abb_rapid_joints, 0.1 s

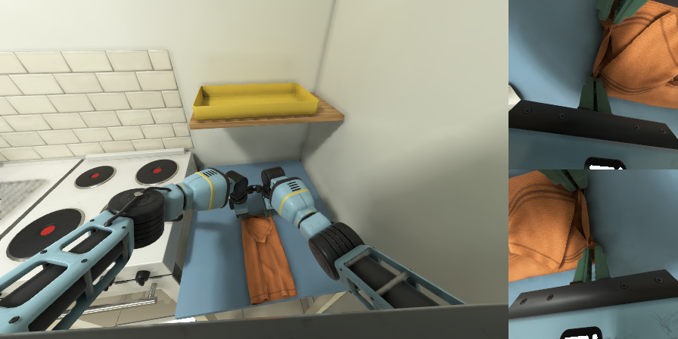R joints 57 -7 -25 42 19 -91 -74, 547 -83 816, -6 6 -100, 99 10 -5, 7. L joints 80 1 -103 44 91 -62 -40, 538 17 817, 1 -12 -99, -100 -9 0, 3. Torso joints 514. Base. Head -3 40. Camera 100 -4 1449, 76 -4 -64, -5 -100 0
T_ROB_R: MoveAbsJ [56.6,-6.6,-24.9,41.8,18.9,-90.7,-74.4], vmax, fine, tool0;
T_ROB_R: g_MoveTo 7.3;
T_ROB_L: MoveAbsJ [79.7,0.8,-103.5,44.4,91.3,-62.0,-40.5], vmax, fine, tool0;
T_ROB_L: g_MoveTo 2.6;
Set_torso [514.3];
Set_base [0.0,0.0,0.0];
Set_head [-2.8,40.1];

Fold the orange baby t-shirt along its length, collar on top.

T_ROB_R: MoveAbsJ [56.5,-6.5,-24.9,41.6,18.9,-90.6,-74.4], vmax, fine, tool0;
T_ROB_R: g_MoveTo 7.8;
T_ROB_L: MoveAbsJ [79.6,0.7,-103.5,44.3,91.3,-61.9,-40.5], vmax, fine, tool0;
T_ROB_L: g_MoveTo 1.8;
Set_base [0.0,-0.1,0.0];
